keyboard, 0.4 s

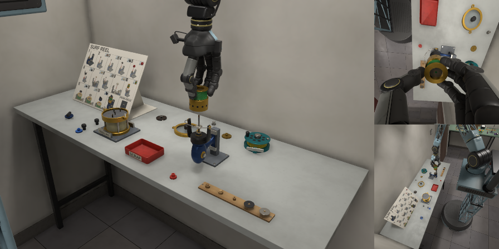R 38 333 937, -1 100 4, 59 -2 81, 46, tips 0 -37 176, 30 16 178, 0 33 178, -30 11 178. Base. Camera 619, 0 44 90, 100 0 0

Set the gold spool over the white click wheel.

> a1 f7 s1 x15
